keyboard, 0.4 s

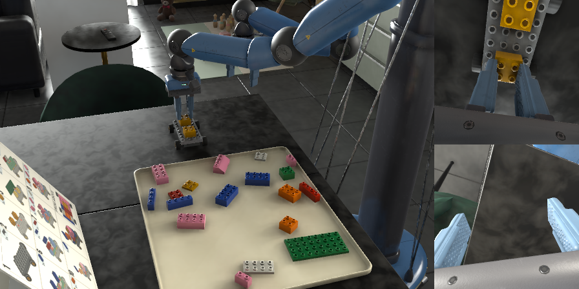R 76 702 1529, -1 100 0, 70 1 -71, 94. L -105 723 1319, 0 100 0, -97 0 -26, 24. Base. Camera 1542, -1 53 85, 100 1 0

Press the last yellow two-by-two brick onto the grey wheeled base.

L> d2 f11 s1 x24
